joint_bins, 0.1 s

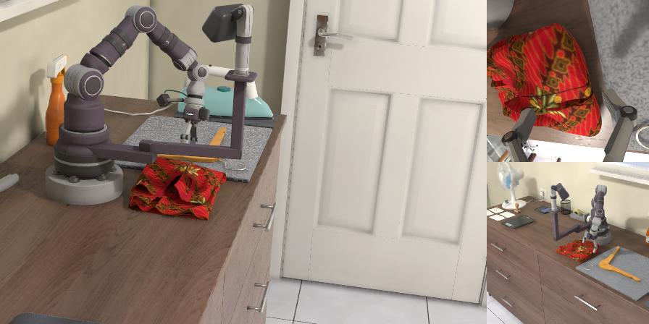R joints 37 43 -12 98 11 54 37, 126 -206 73, -35 1 -94, 94 -2 -35, 80. Camera -1592 -588 703, 93 14 -34, 17 -98 6

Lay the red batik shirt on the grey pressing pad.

131 132 128 134 126 118 128 221
